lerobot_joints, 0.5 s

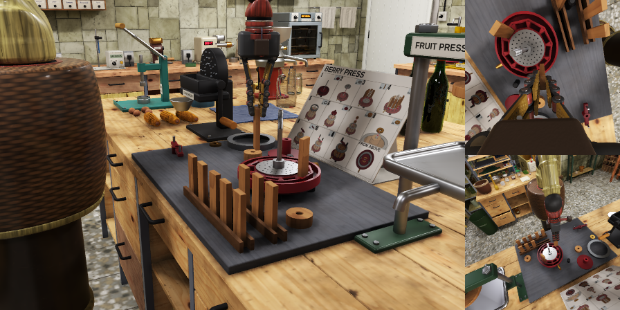R joints 27 21 34 93 -1 32 91, 513 -244 1026, -1 0 -100, -89 45 1, 11. Torso joints 403. Base. Camera -98 -1048 1234, 53 79 -31, 83 -56 0
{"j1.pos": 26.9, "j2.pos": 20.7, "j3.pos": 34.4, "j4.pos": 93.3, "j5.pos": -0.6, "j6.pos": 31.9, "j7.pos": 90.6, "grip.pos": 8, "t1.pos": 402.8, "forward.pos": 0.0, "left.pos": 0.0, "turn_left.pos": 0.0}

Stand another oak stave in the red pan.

{"j1.pos": 32.4, "j2.pos": 33.4, "j3.pos": 28.4, "j4.pos": 77.5, "j5.pos": 0.1, "j6.pos": 40.6, "j7.pos": 93.1, "grip.pos": 0, "t1.pos": 402.8, "forward.pos": -0.1, "left.pos": -0.1, "turn_left.pos": 0.0}
